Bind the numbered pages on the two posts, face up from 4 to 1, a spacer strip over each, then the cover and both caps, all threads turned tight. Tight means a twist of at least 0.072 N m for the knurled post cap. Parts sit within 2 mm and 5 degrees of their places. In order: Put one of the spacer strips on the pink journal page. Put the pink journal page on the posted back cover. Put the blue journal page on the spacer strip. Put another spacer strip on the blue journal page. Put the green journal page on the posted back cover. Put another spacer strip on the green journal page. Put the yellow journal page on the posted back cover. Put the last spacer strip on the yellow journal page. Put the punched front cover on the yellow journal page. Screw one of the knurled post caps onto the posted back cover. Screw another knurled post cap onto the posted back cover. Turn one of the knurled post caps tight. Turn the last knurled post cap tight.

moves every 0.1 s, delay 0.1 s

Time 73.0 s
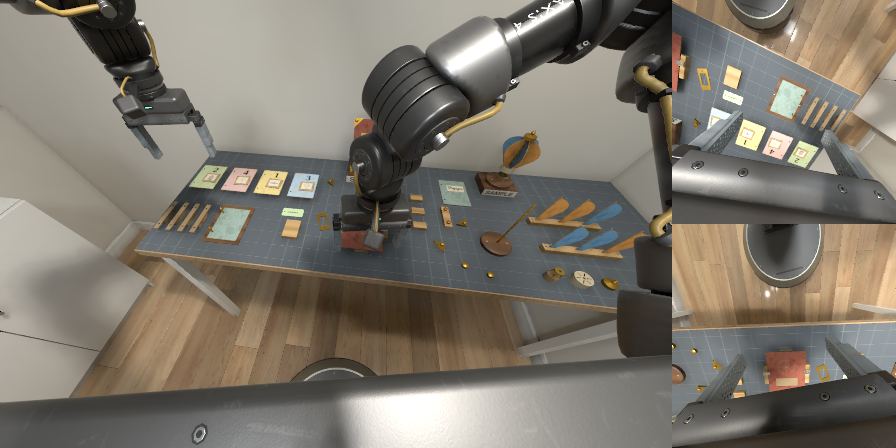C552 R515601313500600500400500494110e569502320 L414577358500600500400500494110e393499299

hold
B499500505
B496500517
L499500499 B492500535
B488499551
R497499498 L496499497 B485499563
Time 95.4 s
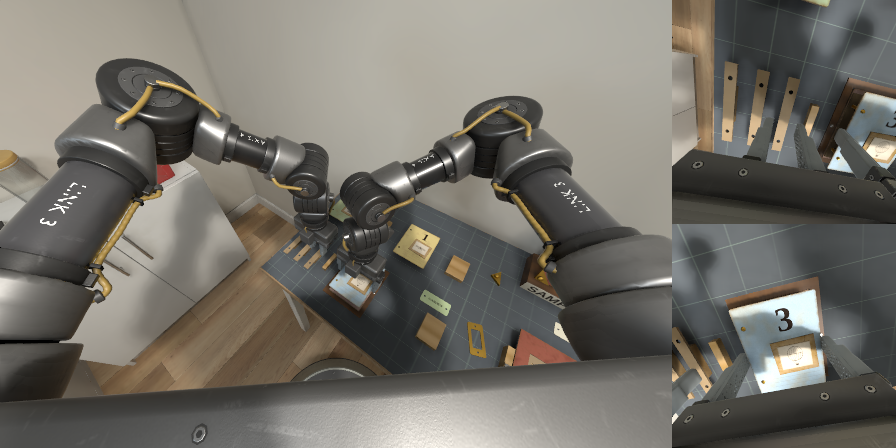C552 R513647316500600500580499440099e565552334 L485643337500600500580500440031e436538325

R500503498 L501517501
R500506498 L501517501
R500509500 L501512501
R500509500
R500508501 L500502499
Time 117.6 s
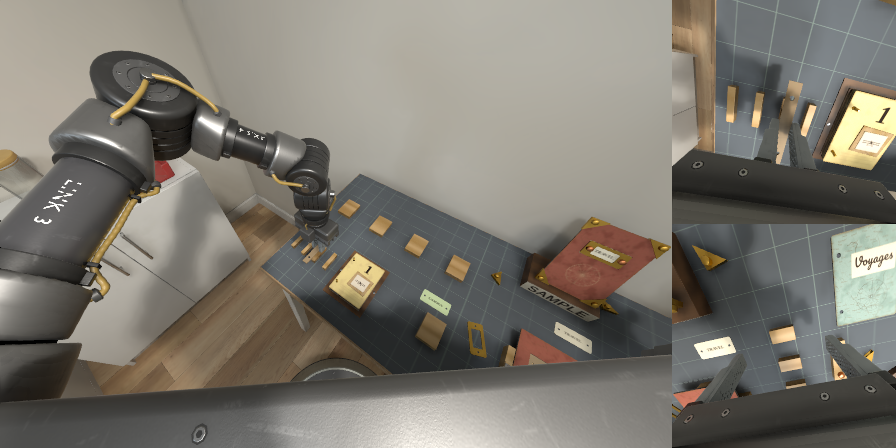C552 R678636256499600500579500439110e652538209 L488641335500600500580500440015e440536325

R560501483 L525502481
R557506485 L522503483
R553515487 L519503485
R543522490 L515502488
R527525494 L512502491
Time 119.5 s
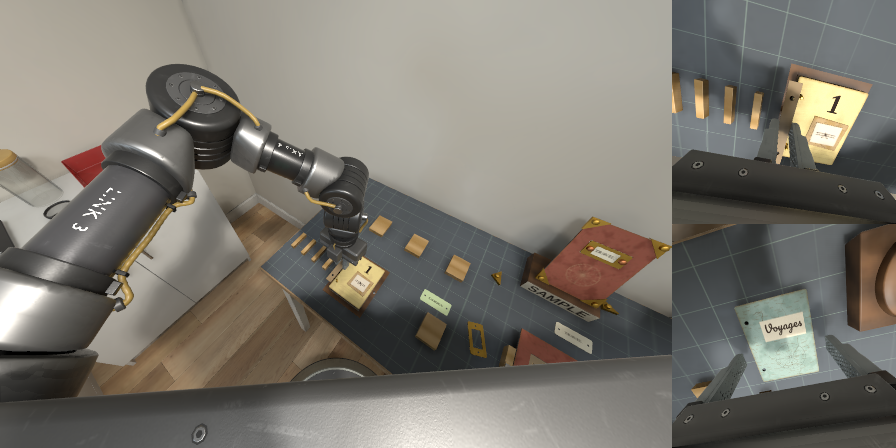C552 R711646247500600500579500439110e657547229 L503642324500600500580500440015e451539324

R498517503 L506501496
R498518503 L507502495
R500512501 L506503496
L504503497
R499501500500500499484 L501504498
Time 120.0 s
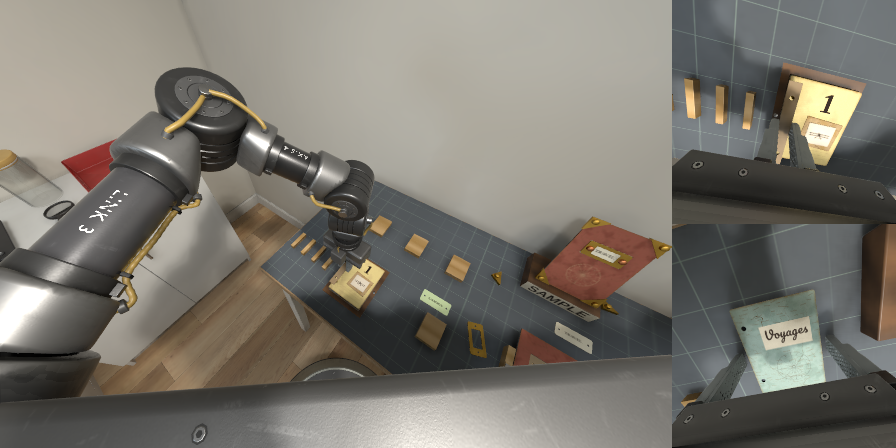C552 R710652248500600500580500440110e657550231 L505643322500600500580500440015e454540323

L500506500
R500500500 L499507500
L500506501
L500505500
R500500500501500500494 L500503499
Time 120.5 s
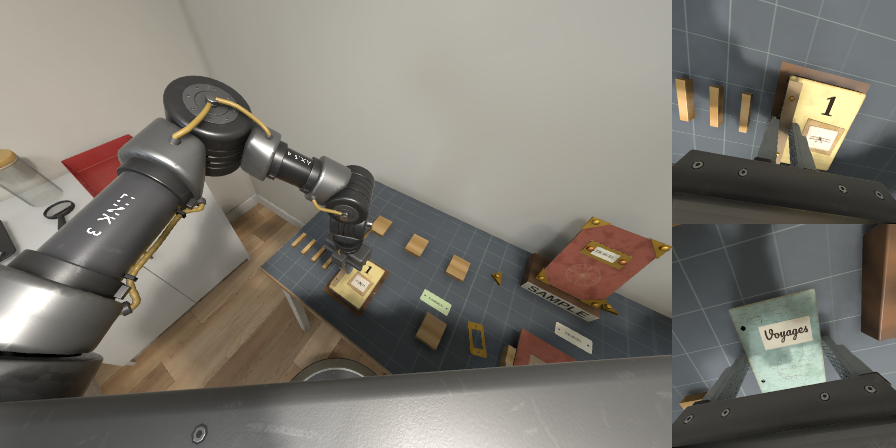C552 R711652248500600500580500440099e658549231 L505646322500600500580500440015e454542323

R500499500 L500502497
R500493500 L500503498
R499486500 L500503501500500500510
R498473500e498490489
R493465502 L499501501
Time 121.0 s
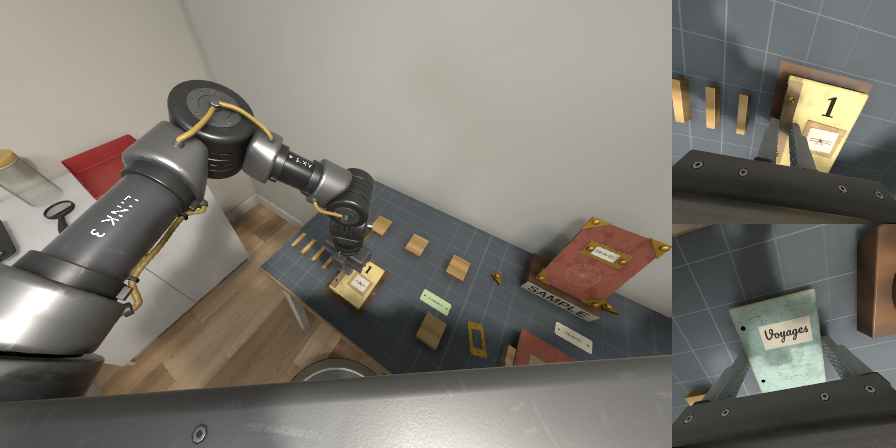C552 R710647248501600500580500440099e657547228 L505648322500600500580500440016e455543323

R477470511500500501500
R459482519 L499499499
R448492526 L499494500
R446497528 L499487501500499500511
R444499528e496500486 L494477505500496500500
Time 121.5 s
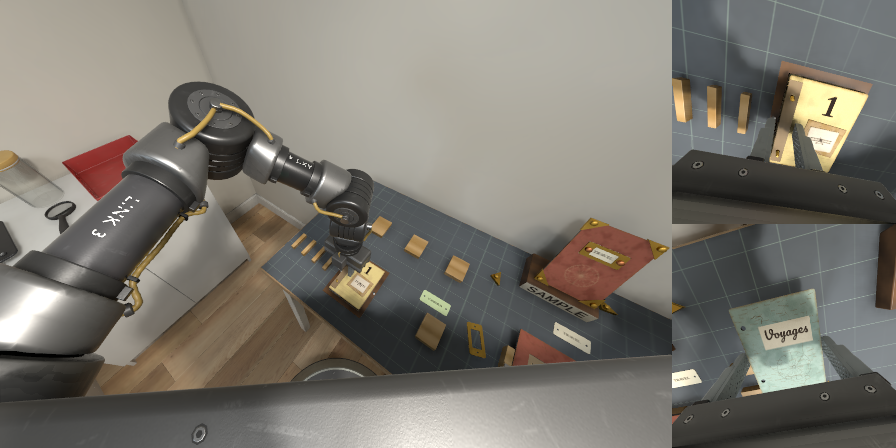C552 R692640257500600500580500440099e655542217 L505646322500600500580500440037e454543323

R445500528e498503492 L487470511500490500500
R444500528e500505499 L476468521500481500500
R443499528e502504507 L467471529500472500500
R443500528e503506511 L462476533500466500500
R444500528 L460477534500462500500e461487500
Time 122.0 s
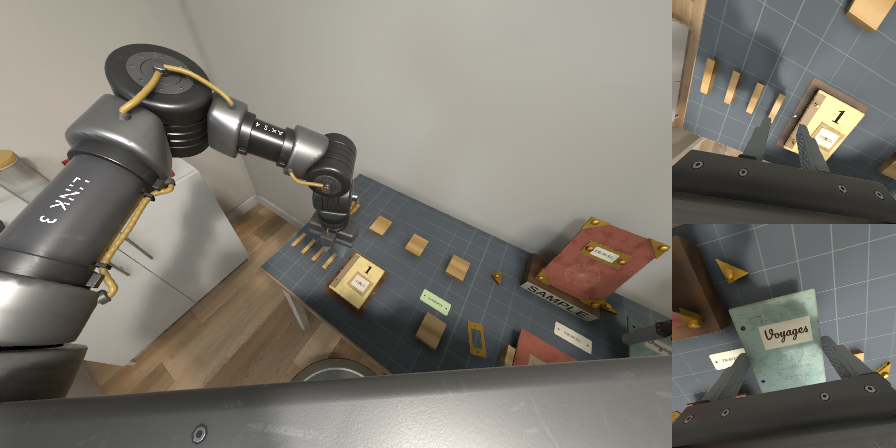C552 R665638271500600500580500440099e655542217 L493631333500600500596500472036e440533324

R445500527 L461478533500460500500e464487498
R446500528 L462477533500459500500
R445501527 L462478533500459500500
R444500528 L461477535500458500500
R444500528 L460478534500460500500
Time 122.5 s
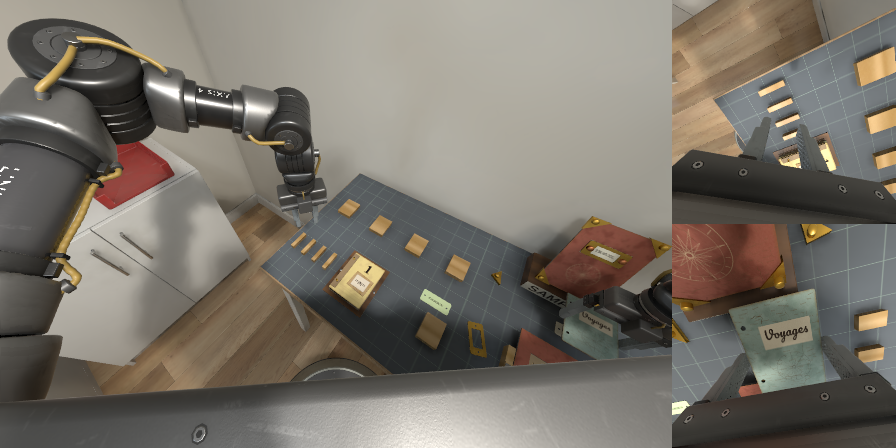C552 R638638284500600501580500440099e657546231 L474620349500600500592500540036e423528323

R445500528 L461478533500463500500e482488495
R445500528 L462478533500467501500e488484494
R446500527 L465481531500473501500e493487495
R445500527 L471487525500482500500
R444500527e481513572 L478492519500490500500
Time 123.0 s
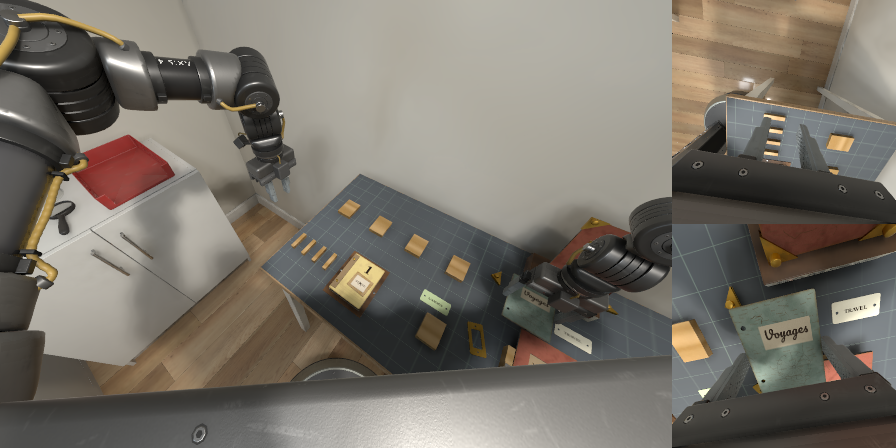C552 R611639297500600500580500440099e655556260 L457611364500600500560500580036e417523321

R443500526e475503574 L488497510
R444499525e467495575 L496499504
R443499522e461489573
R442499520e454483571 L500499499501500500500
R441500518e447477568 Le497500499
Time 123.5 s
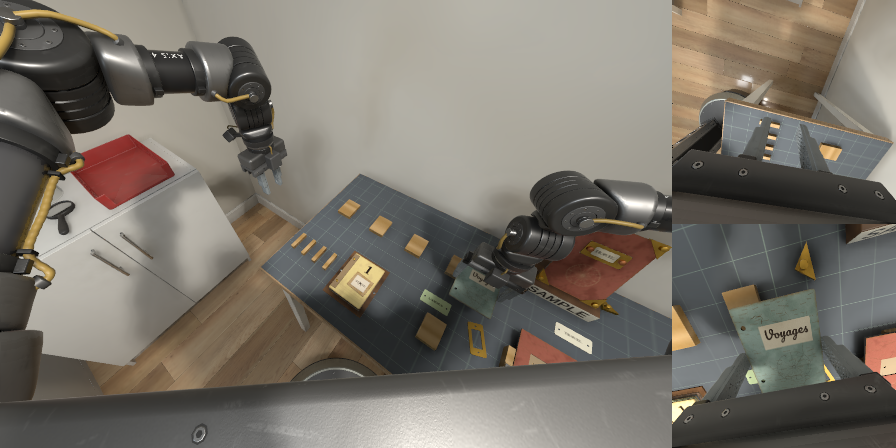C552 R583639309500600500580500440099e639553296 L454610367500600500557500582036e417523320

R440500516e440475562 L499500500
R440499512e435474555
R439499508e432481548
R440499502e432489540
R438500498
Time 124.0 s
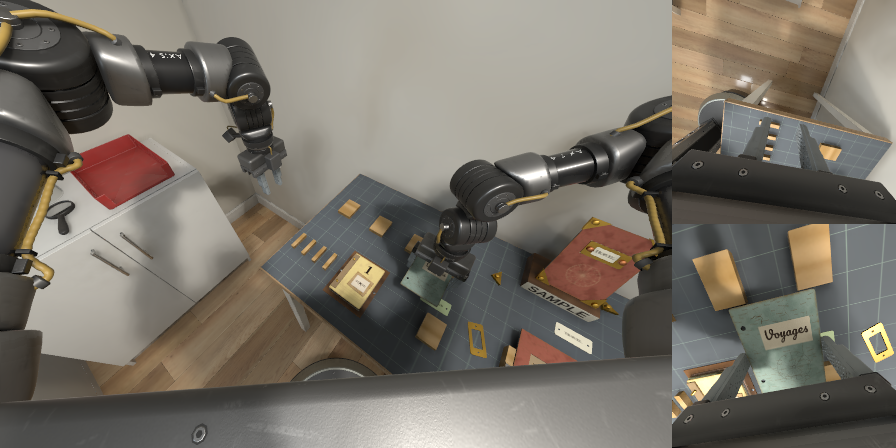C552 R554639314500600500580500440099e607543323 L454610367500600500557500582036e417523320

R438500495
R439500495
R444502496
R449505497
R460508499
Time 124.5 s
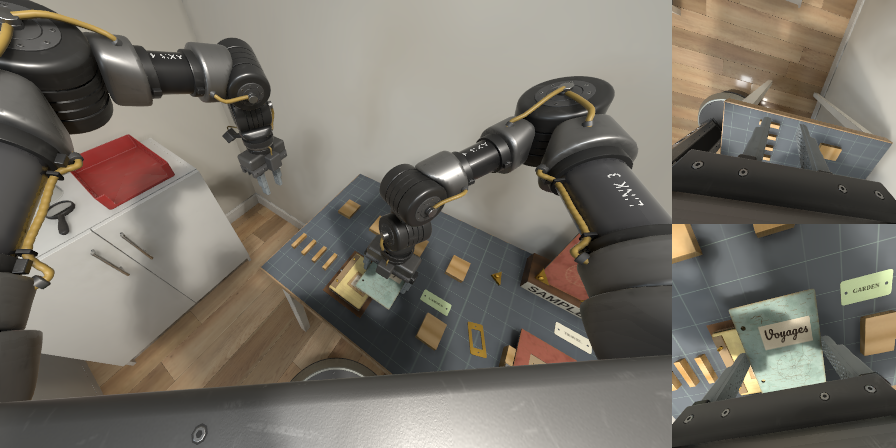C552 R525640312500600500580500440099e576545333 L454610367500600500557500582036e417523320

R473509501
R487506502
hold
R500500500500500500500
hold
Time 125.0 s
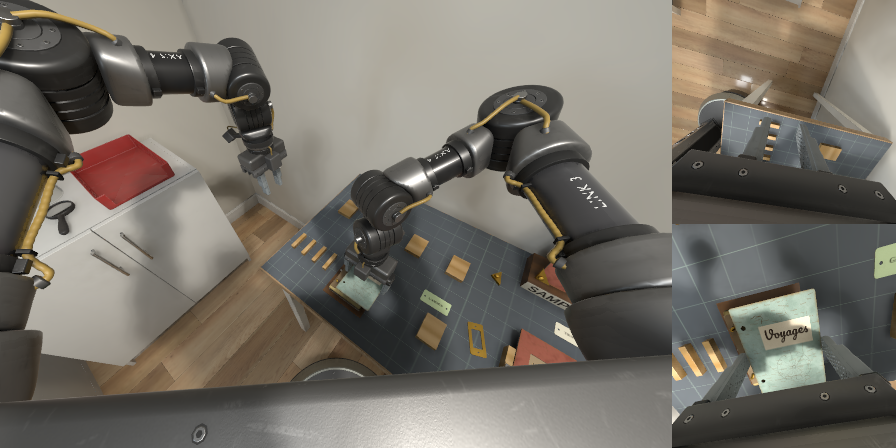C552 R518642313500600500580500440099e568548334 L454610367500600500557500582036e417523320

hold
hold
hold
hold
R495500503e494495500
R489500507e490497500
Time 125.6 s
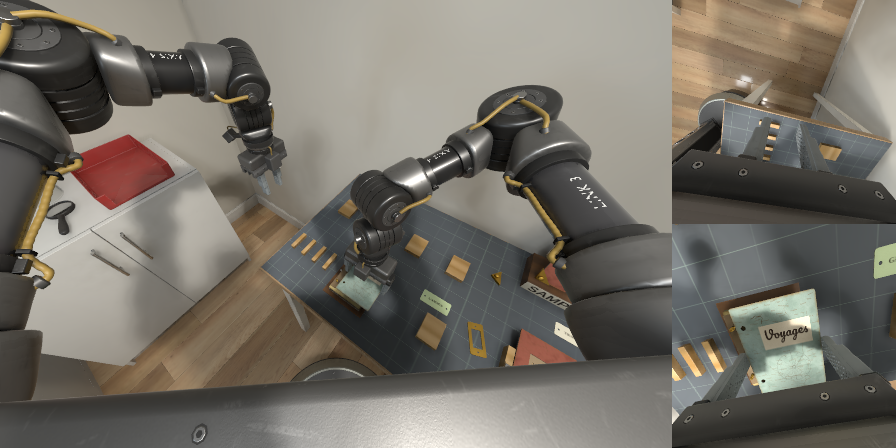C552 R517642313500600500580500440099e568547334 L454610367500600500557500582036e416523320

R487501509e489499500
R490502507
R495504504
R498505501
R499506501
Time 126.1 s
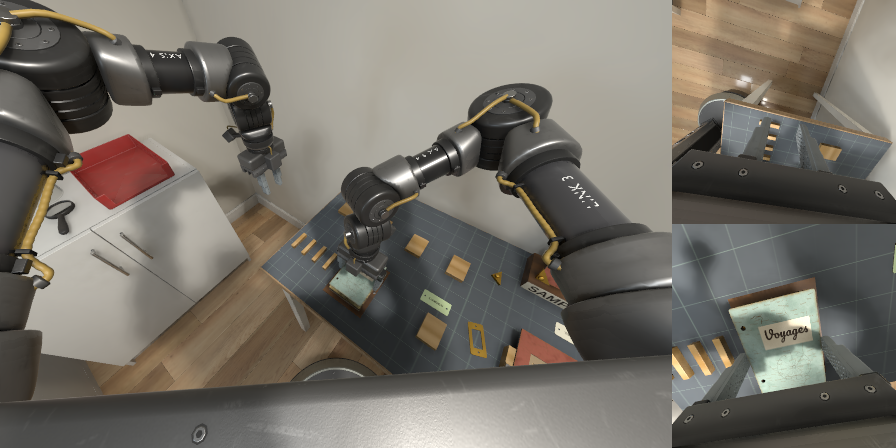C552 R513644316500600500580500440099e564548334 L454610367500600500557500582036e417523320

R499506501
R500506501
R500505500
R500503498
R500502497
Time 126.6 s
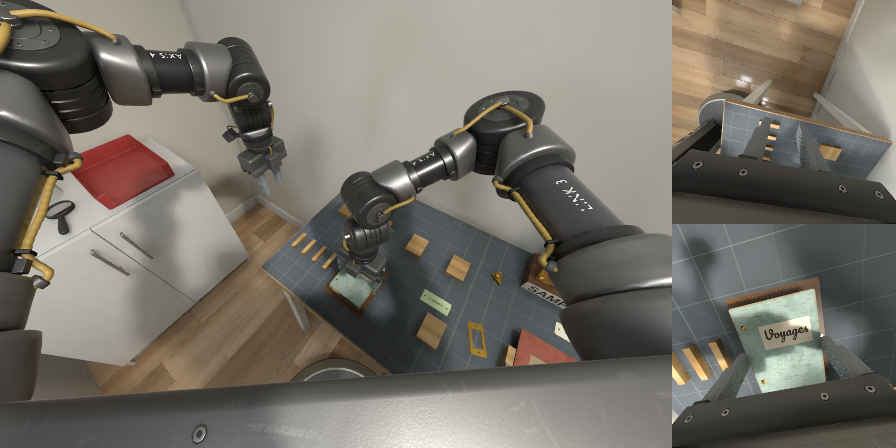C552 R513646316500600500580500440099e564550334 L454610367500600500557500582036e417523320

R500502499
hold
R500501501
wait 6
R500501501500500500511
hold
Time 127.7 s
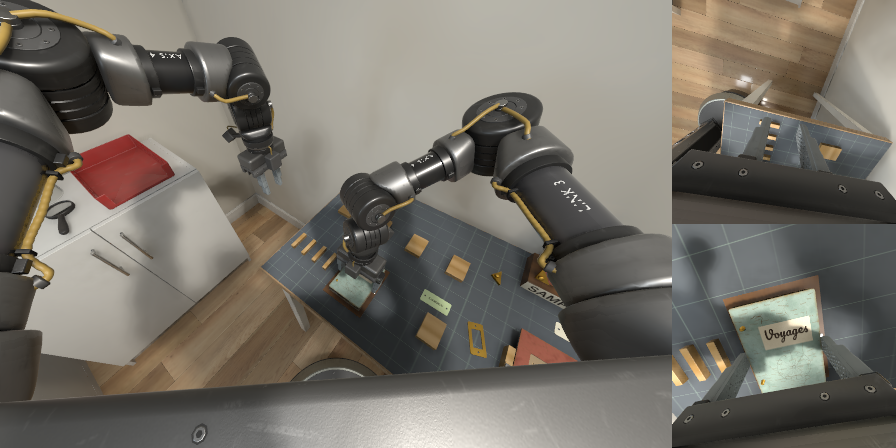C552 R513647316500600500580500440099e564550334 L454610367500600500557500582036e417523320

hold
R500500500
R500496500
R500491499
R502484502500498500460
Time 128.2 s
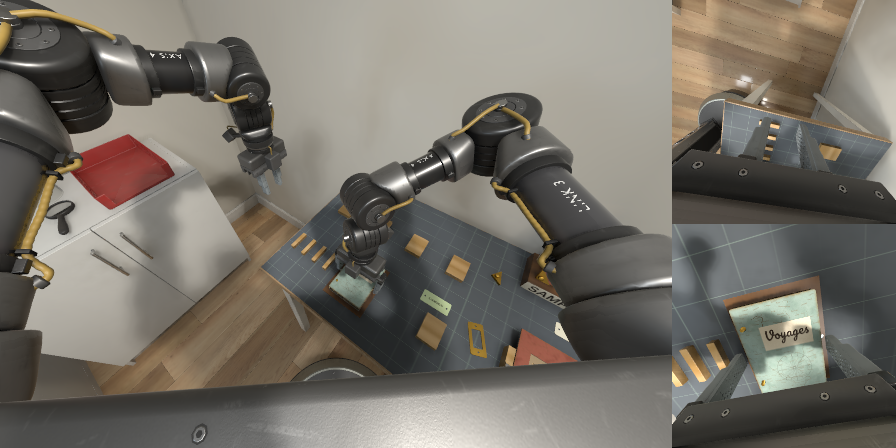C552 R513646316500600500580500440110e564549334 L454610367500600500557500582036e417523320

R504476506500494500460
R507475512500489500460
R510478516500484500500
R512484518500482500460
R512487519500481500460
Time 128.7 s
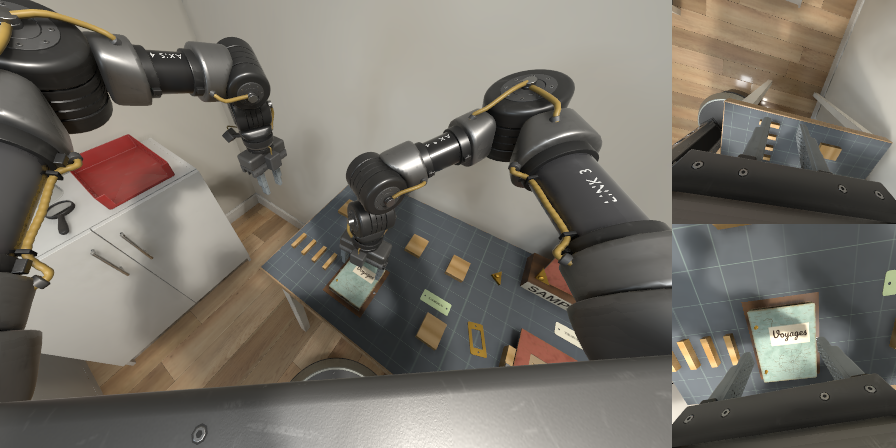C552 R516636321500600500589500454073e570540333 L454610367500600500557500582036e417523320

R512489519500481500470
R512489521500480500500
R513491521500483500500
R512493521500486500500e513491497
R510496515500491500500e508491497
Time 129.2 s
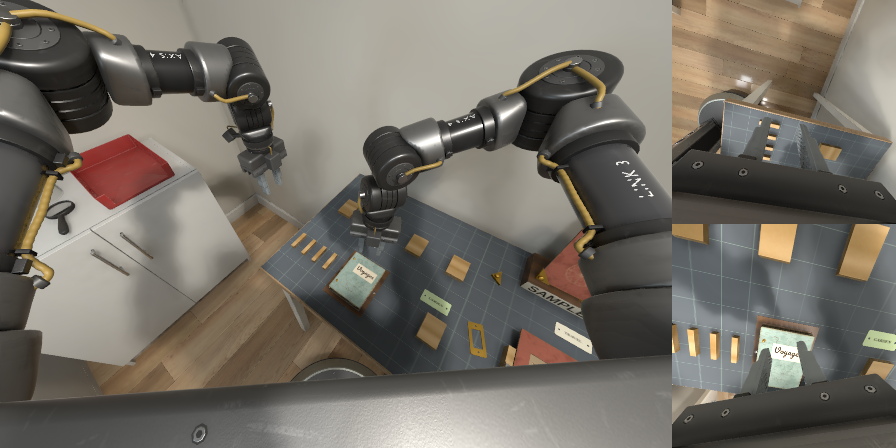C552 R522631331500600500599500483036e578536332 L454610367500600500557500582036e417523320

R505497508e503494498
Re501498499
hold
hold
hold
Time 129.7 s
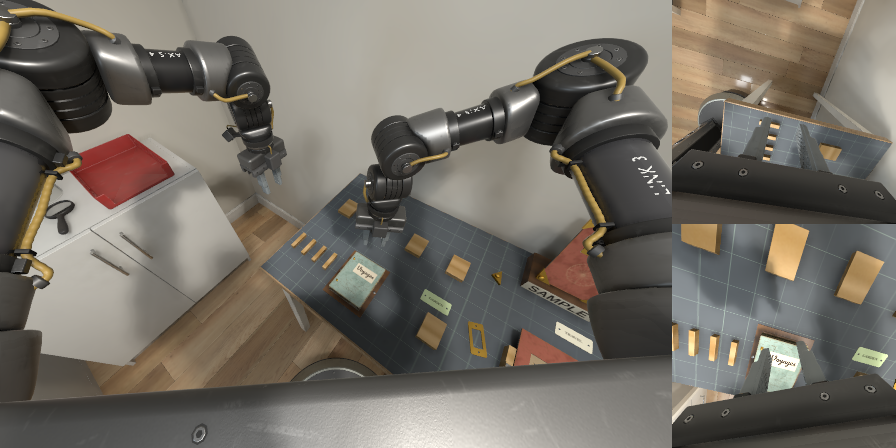C552 R524629334500600500599500489036e579534331 L454609367500600500557500582036e417523320

B497500494
B493500484
B488500472
R502499498 L503498498 B483501461
B477501451
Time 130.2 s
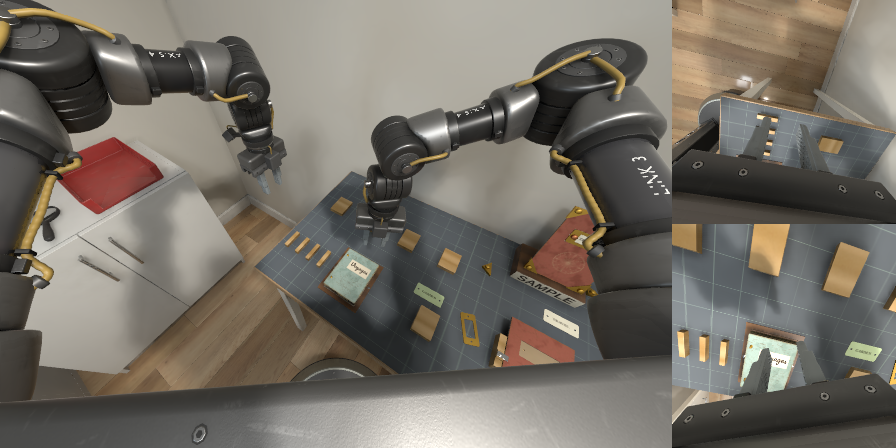C552 R524629333500600500599500489036e579534331 L454610367501600500557500582036e417523320

R502500499 L503499499 B474501443
R501500499 B471502436
B468502428
R501500499 B465502424
B464502422
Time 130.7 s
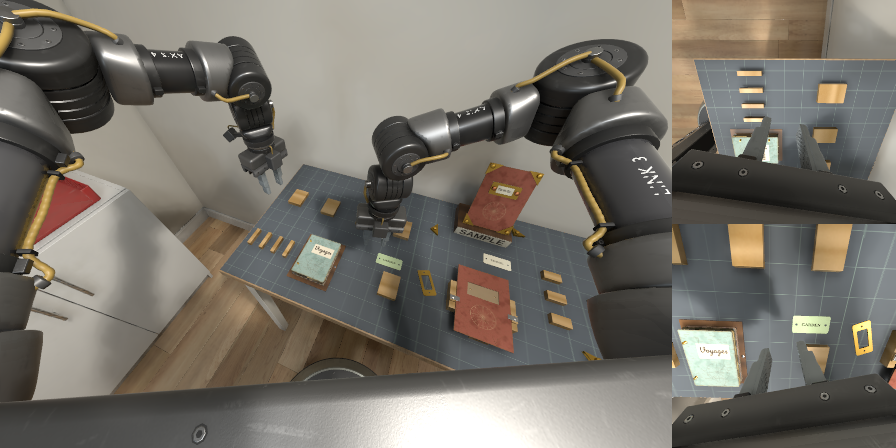C552 R524630333500600500599500489036e579534331 L454610367500600500557500582036e417523320

B463503418
R500499499 L500499499 B464503420
B465503423
B467502427
B470502433
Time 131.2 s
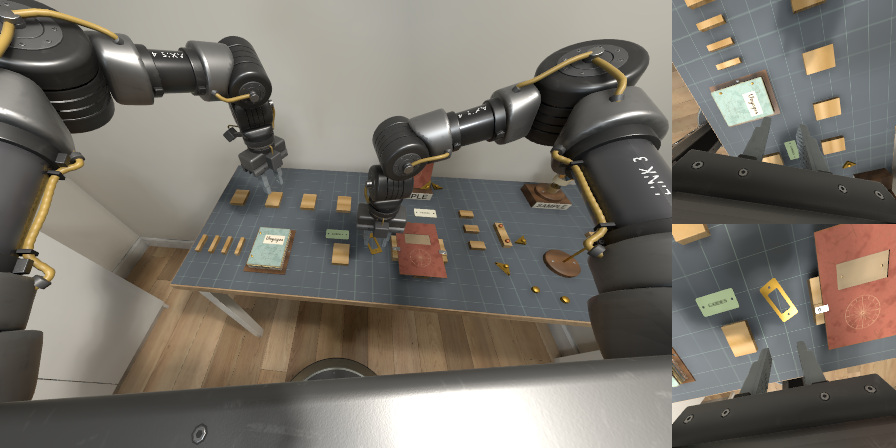C552 R525630334500600500599500489036e579534331 L454609367500600500557500582036e417523320

B473502439
B476502447
R499500500 B481501459
R498500501 L498501500 B486501469
R497500501 B491501480
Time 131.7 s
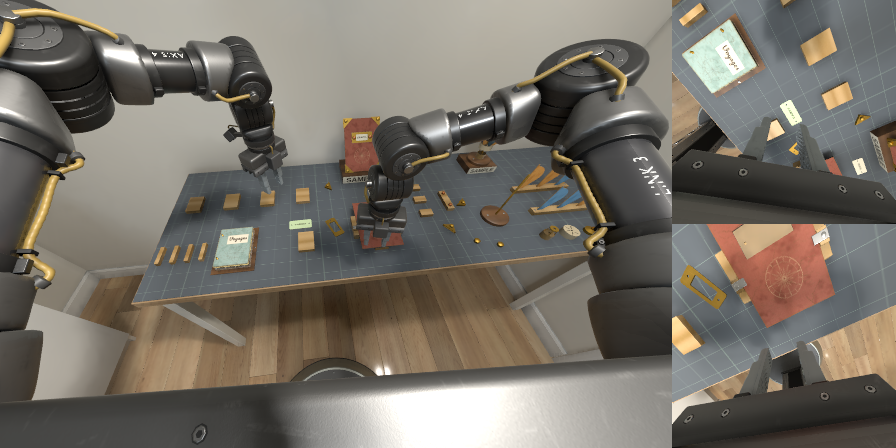C551 R524629334500600500599500489036e579534332 L454609367500600500557500582036e417523321

L497501501 B496500489
R498500501 B501500492
L499500500 B506500484
B510500471
R502501501 L502500501 B513500459
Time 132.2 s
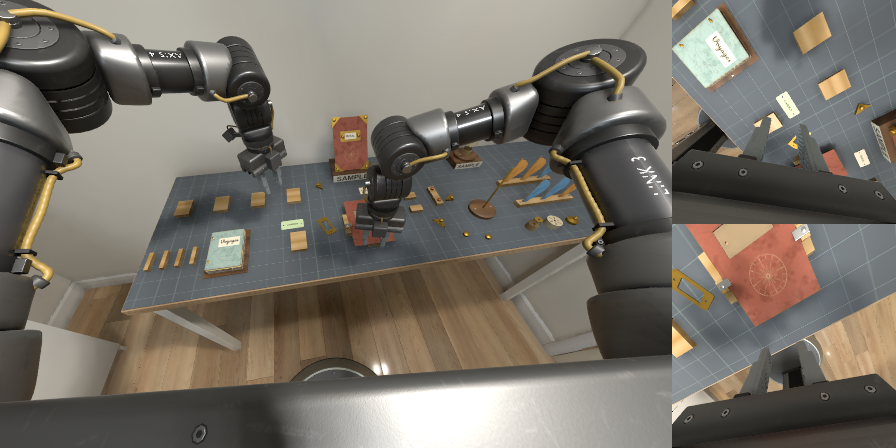C552 R524629334500600500599500489036e579534331 L454609367501600500557499582036e417523321

R503501500 B517500448
R503501500 L503500501 B520499439
B523499431
R501500500 B525499425
L501500500 B527498421
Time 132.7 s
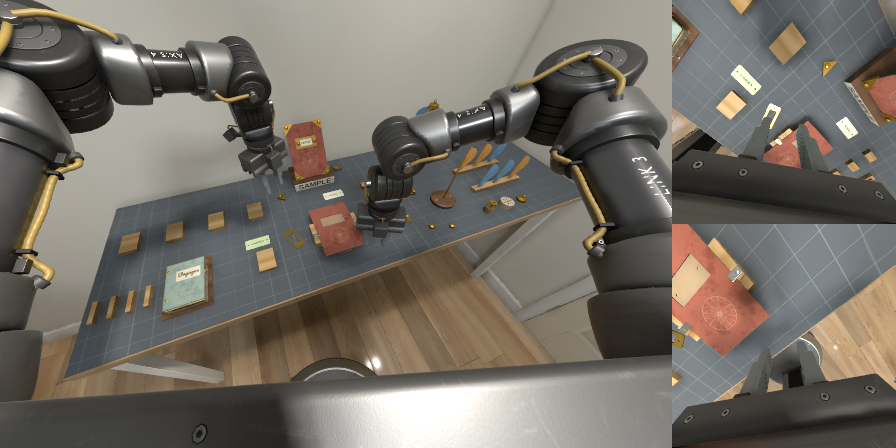C552 R525630334500600500599500489036e579534331 L454610367500600500557500582036e417523320

B528498416
B528498415
B528498416
B528498418
B526498422
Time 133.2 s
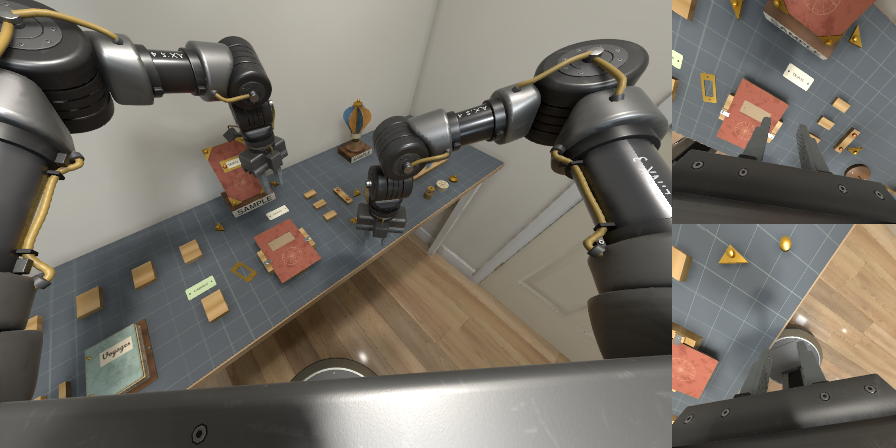C552 R525629333500600500599500489036e579534331 L454610367500600500557500582036e417523320

B524498429
B521498438
B518499447
B514499459
R498499499 L498499499500500500500 B511499469
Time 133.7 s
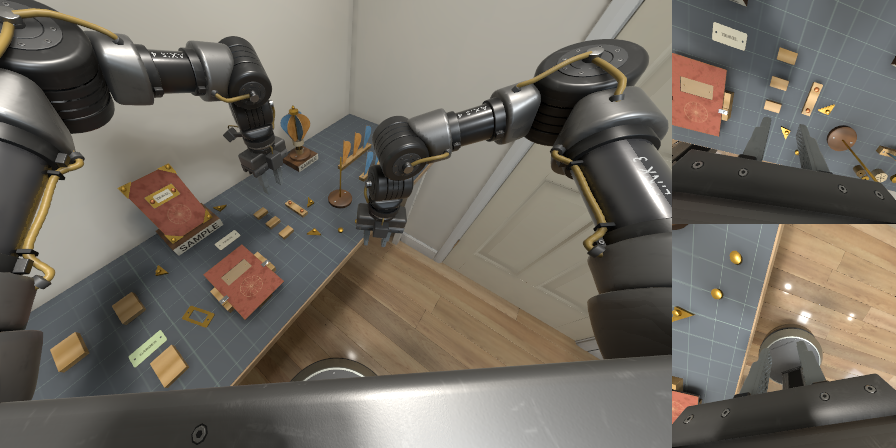C552 R524630333500600500599500489036e579534331 L454610367500600500557500582036e417523320

L498499499 B507499481
L498500499
hold
L498499498
L499499499
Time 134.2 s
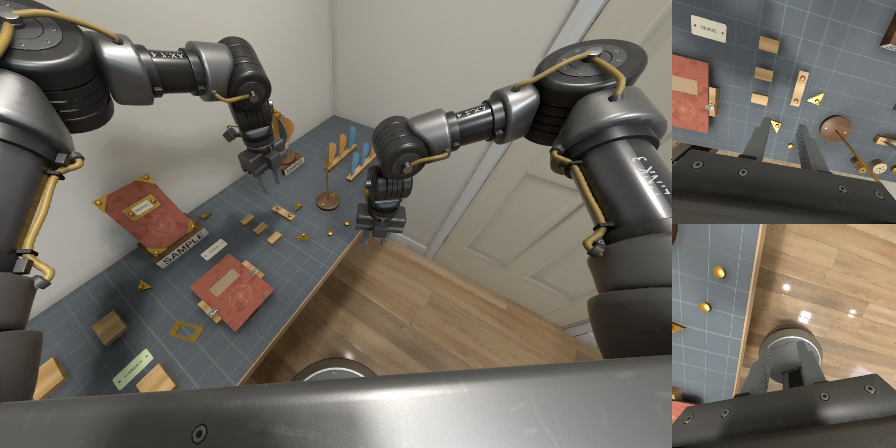C552 R524629334500600500599500489036e579534331 L454610367500600500557500582036e417523320

R500500501
hold
R500500500
hold
hold
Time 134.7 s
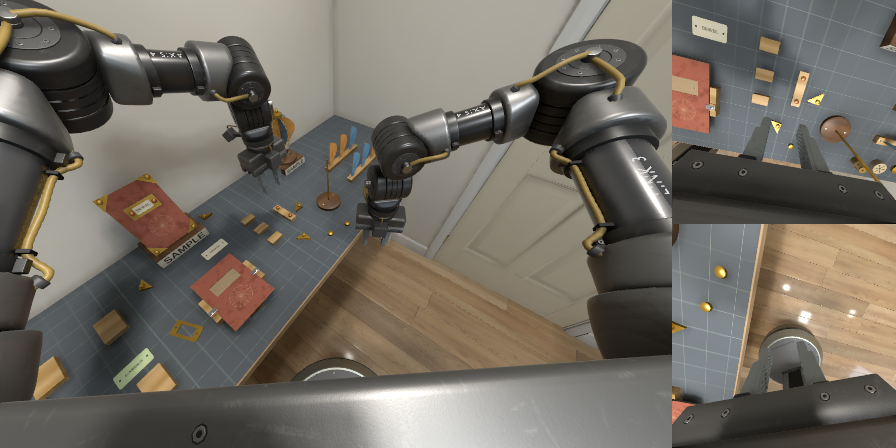C552 R524629334500600500599500489036e579534331 L454609367500600500557500582036e417523320

hold
hold
R496503509500490500500
R491505518500478500500
R488507526500466500500
R487508528500459500500
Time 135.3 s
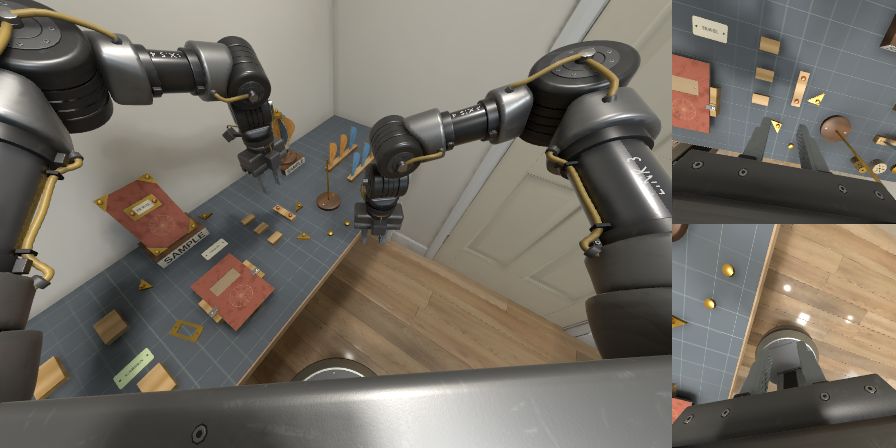C552 R522631338500600500600500507036e575535332 L454609367500600500557500582036e417523320

R487508528500455500500
R487507527500453500500e478495501
R489506525501454500500
R489506525501454500500
R489508524500454501500
